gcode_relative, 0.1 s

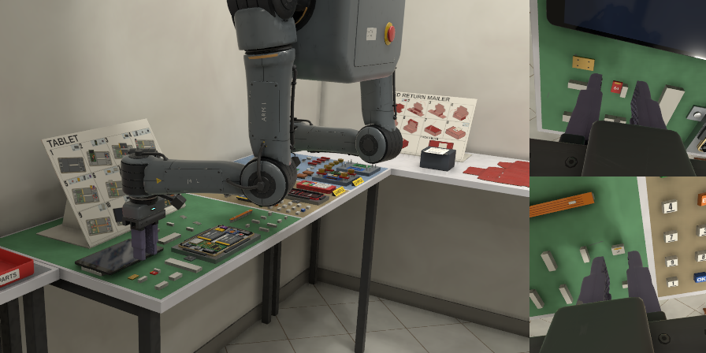R 331 -303 54, 0 0 -100, 0 -100 0, 21. L 346 231 52, -1 0 -100, 6 -100 0, 31. Base. Camera -557 1192 583, 50 -83 -26, -85 -53 3

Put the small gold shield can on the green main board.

T2 G91 G1 X0.2 Y11.4 Z0.2
